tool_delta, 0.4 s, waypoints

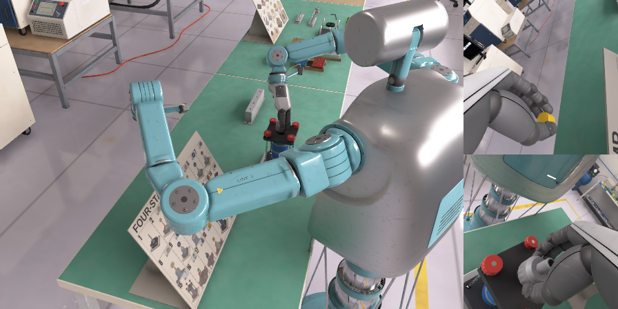R 172 783 1167, 1 100 1, 6 1 -100, 34, tips 14 22 124, 24 72 125, 7 71 125. L -216 666 916, 0 100 0, 38 0 -92, 13, tips 16 -31 124, 24 -57 125, 6 -61 125. Base. Camera 1783, 0 62 79, 100 0 0

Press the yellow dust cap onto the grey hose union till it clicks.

R500498500499500603486t503519495i499489497m500492498 L500499499500500500488t499487496i500503499m500510495 B500500500
